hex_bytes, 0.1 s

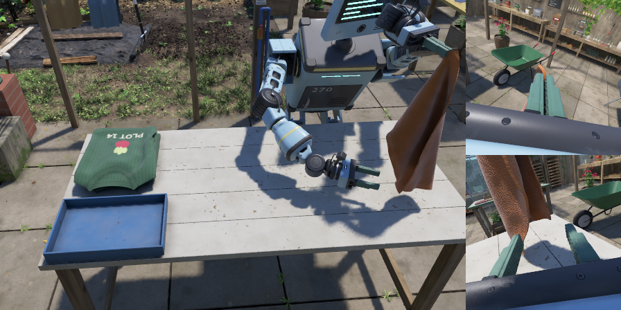R 488 880 964, 95 4 -31, -31 -1 -95, 62. L 591 439 1011, 49 14 -86, -87 -1 -50, 3. Base. Camera 1798, 0 63 78, 100 0 0

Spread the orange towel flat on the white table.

8108038447E4800801794800800800800800800FEB800800800
